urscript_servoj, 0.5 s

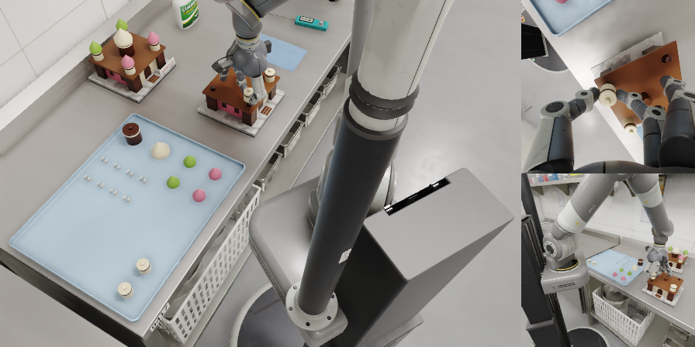R joints 42 37 45 113 -51 53 9, 552 -47 138, 0 0 -100, 100 3 0, 24, tips 0 -25 175, 30 95 176, 0 22 178, -30 100 175. Torso joints 890. Base. Camera -227 360 1031, 49 -28 -83, -49 -87 1
servoj([0.7323, 0.6418, 0.7839, 1.9749, -0.8829, 0.9212, 0.1523])
rq_move(214)
set_thumb([0.000, -0.025, 0.175])
set_index([0.030, 0.095, 0.176])
set_middle([0.000, 0.022, 0.178])
set_ring([-0.030, 0.100, 0.175])
set_torso([0.890])
set_base([0.000, 0.000, 0.0000])

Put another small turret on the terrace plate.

servoj([0.7044, 0.6763, 0.7480, 1.9796, -0.9058, 0.8751, 0.1936])
rq_move(239)
set_thumb([0.000, -0.019, 0.173])
set_middle([0.000, 0.012, 0.175])
set_base([0.000, 0.000, 0.0005])
